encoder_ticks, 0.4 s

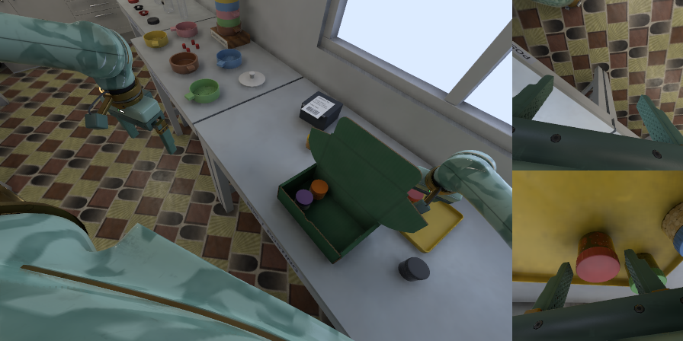R joints 56 30 -61 69 67 -81 64, 604 -252 43, 33 -3 -94, 10 99 1, 69. L joints -1 107 -10 125 117 -78 56, 328 419 219, 0 0 -100, 0 100 0, 110. Torso joints 376. Base. Camera 118 32 602, 52 25 -82, 44 -90 0
2681,2391,1355,2833,2813,1127,2775,69,2035,3269,1929,3474,3380,1156,2684,110,376,0,0,2048

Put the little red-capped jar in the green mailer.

2677,2389,1353,2831,2797,1141,2774,40,2035,3269,1929,3474,3380,1156,2684,110,376,0,0,2048
